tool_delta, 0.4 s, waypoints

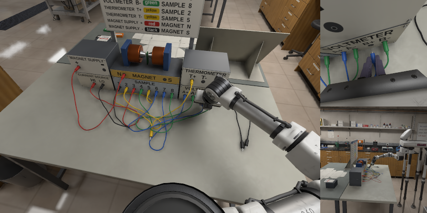R 205 549 503, 5 86 51, 98 6 -19, 12. Base. Head 12 49. Camera 594, 0 75 66, 100 0 0

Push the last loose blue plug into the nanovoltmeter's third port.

R515500509500500500488 B500500500 E501499
